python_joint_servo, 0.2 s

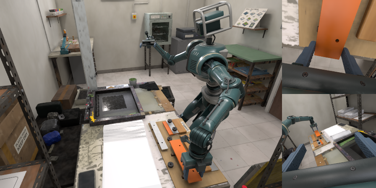R joints 45 41 -1 91 -55 88 -42, 467 -229 375, 7 100 -7, 100 -8 -5, 110. L joints 31 95 -60 50 112 -72 57, 233 764 56, 0 0 -100, -97 -25 0, 58. Torso joints 364. Base. Camera 406 1254 701, 7 -88 -47, -100 -7 -2
right.servo_j([0.783, 0.716, -0.021, 1.595, -0.955, 1.538, -0.728])
right.gripper.move(0.110)
left.servo_j([0.539, 1.658, -1.040, 0.872, 1.961, -1.248, 1.000])
left.gripper.move(0.058)
torso.move(0.364)
base.move(0.000, 0.000, 0.000)

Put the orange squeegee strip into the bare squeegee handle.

left.servo_j([0.554, 1.753, -1.067, 0.996, 1.995, -1.253, 0.717])
left.gripper.move(0.048)
